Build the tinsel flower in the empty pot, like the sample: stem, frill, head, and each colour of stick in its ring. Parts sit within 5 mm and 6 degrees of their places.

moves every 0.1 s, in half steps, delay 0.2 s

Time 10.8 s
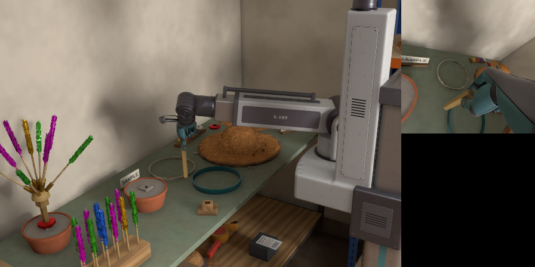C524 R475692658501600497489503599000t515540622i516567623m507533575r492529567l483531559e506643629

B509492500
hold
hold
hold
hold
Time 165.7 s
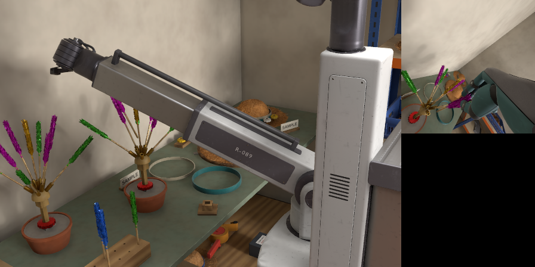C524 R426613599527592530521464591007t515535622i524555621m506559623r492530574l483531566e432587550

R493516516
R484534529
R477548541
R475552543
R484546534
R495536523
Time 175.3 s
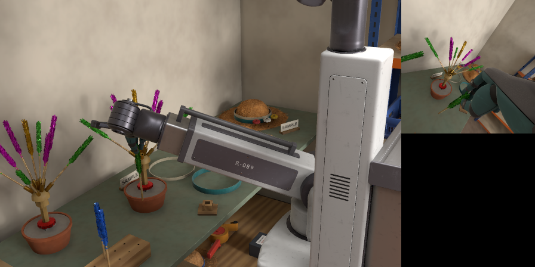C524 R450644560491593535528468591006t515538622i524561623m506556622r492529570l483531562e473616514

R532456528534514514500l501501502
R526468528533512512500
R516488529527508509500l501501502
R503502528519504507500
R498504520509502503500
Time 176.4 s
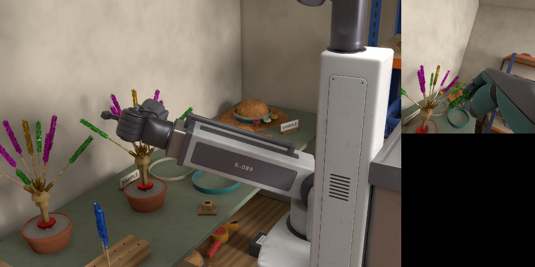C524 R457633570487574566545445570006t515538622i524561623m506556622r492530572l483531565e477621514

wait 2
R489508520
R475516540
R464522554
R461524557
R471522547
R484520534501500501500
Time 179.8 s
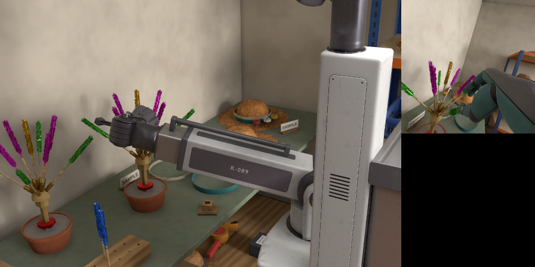C524 R448641585487573567546445570030t515525622i524570624m506570623r492532578l482533569e469627526

R548420474l500500501
R549422475
R543428478
R534446485
R524464493
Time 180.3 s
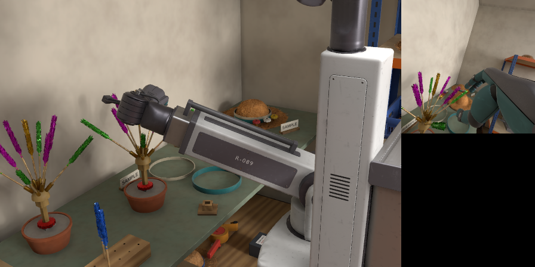C524 R459621577486573567546445570050t515515622i524580623m506580623r492532578l482532570e479611520

R513482498
hold
hold
hold
hold
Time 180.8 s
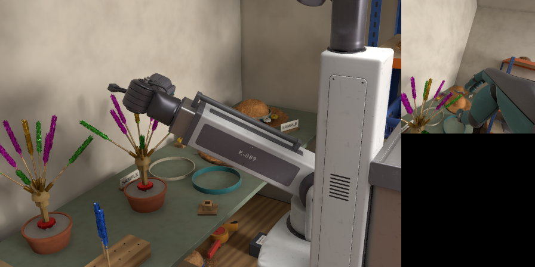C524 R462616575487573567546445570050t515515622i524580623m506580623r492532578l482532570e482607518

hold
hold
hold
hold
hold
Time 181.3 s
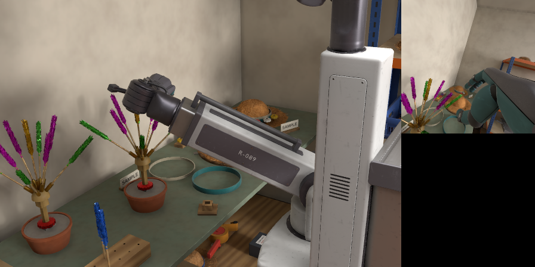C524 R462616575487573567546445570050t515515622i524580623m506580623r492532578l482532570e482607518

hold
hold
hold
hold
hold
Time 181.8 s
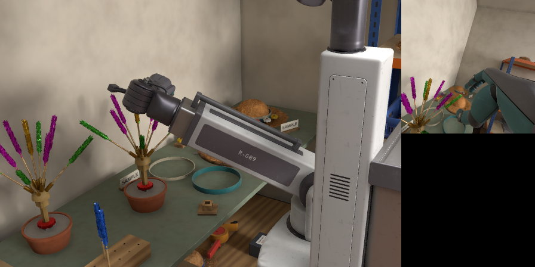C524 R462616575487573567546445570050t515515622i524580623m506580623r492532578l482532570e482607518

done
